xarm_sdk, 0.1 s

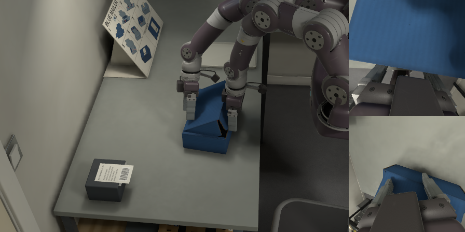R 558 25 97, -1 38 -93, 38 -86 -35, 80. L 390 20 97, 0 0 -100, 1 -100 0, 94. Base. Camera 159 1285 1321, 25 -69 -68, -96 -28 -7
right.set_servo_cartesian([557.8, 24.8, 96.6, -159.2, -7.9, 20.8])
right.set_gripper_position(728)
left.set_servo_cartesian([390.4, 19.6, 97.1, 179.8, -0.1, 0.6])
left.set_gripper_position(850)
base.move(0.0, 0.0, 0.0)

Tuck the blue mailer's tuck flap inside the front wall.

right.set_servo_cartesian([555.8, 24.5, 96.8, -159.3, -7.5, 20.7])
right.set_gripper_position(726)
left.set_servo_cartesian([405.3, 19.3, 91.2, 179.9, -0.4, 0.7])
base.move(-0.1, 0.1, 0.0)
